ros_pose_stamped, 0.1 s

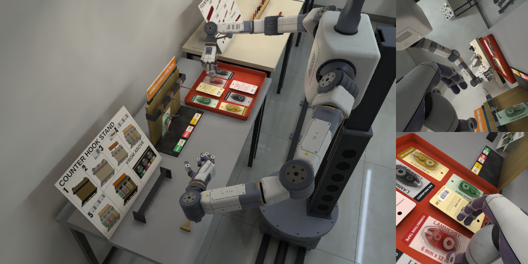R 557 -342 72, -17 2 -98, 13 99 0, 53, tips 15 12 124, 24 80 126, 6 81 125, -10 41 66, -21 39 60. L 507 396 217, 61 -77 -18, 78 62 0, 49, tips 15 -15 124, 24 -79 125, 6 -80 125, -10 -40 66, -22 -39 60. Base. Camera 343 1162 1182, 14 -68 -72, -98 -19 0
right_pose: {position: {x: 0.5569, y: -0.3423, z: 0.0719}, orientation: {x: -0.064, y: -0.994, z: -0.006, w: 0.087}}
right_gripper: {position: 0.0534}
right_thumb: {thumb_x: 0.0146, thumb_y: 0.0122, thumb_z: 0.1243}
right_index: {index_x: 0.0235, index_y: 0.0805, index_z: 0.1255}
right_middle: {middle_x: 0.0062, middle_y: 0.0806, middle_z: 0.1254}
right_ring: {ring_x: -0.0099, ring_y: 0.0406, ring_z: 0.0661}
right_little: {little_x: -0.0210, little_y: 0.0392, little_z: 0.0598}
left_pose: {position: {x: 0.5071, y: 0.3963, z: 0.2171}, orientation: {x: 0.334, y: 0.691, z: -0.279, w: 0.578}}
left_gripper: {position: 0.0494}
left_thumb: {thumb_x: 0.0146, thumb_y: -0.0149, thumb_z: 0.1244}
left_index: {index_x: 0.0242, index_y: -0.0790, index_z: 0.1249}
left_middle: {middle_x: 0.0059, middle_y: -0.0796, middle_z: 0.1250}
left_ring: {ring_x: -0.0102, ring_y: -0.0404, ring_z: 0.0660}
left_little: {little_x: -0.0217, little_y: -0.0391, little_z: 0.0598}
base: {forward: 0.0000, left: 0.0000, turn_left: 0.000}

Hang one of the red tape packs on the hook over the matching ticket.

right_pose: {position: {x: 0.5540, y: -0.3430, z: 0.0579}, orientation: {x: -0.069, y: -0.994, z: -0.002, w: 0.086}}
right_thumb: {thumb_x: 0.0147, thumb_y: 0.0122, thumb_z: 0.1243}
right_index: {index_x: 0.0236, index_y: 0.0812, index_z: 0.1255}
right_ring: {ring_x: -0.0099, ring_y: 0.0406, ring_z: 0.0655}
right_little: {little_x: -0.0216, little_y: 0.0393, little_z: 0.0593}
left_gripper: {position: 0.0495}
left_thumb: {thumb_x: 0.0147, thumb_y: -0.0148, thumb_z: 0.1244}
left_ring: {ring_x: -0.0103, ring_y: -0.0403, ring_z: 0.0656}
left_little: {little_x: -0.0215, little_y: -0.0391, little_z: 0.0599}
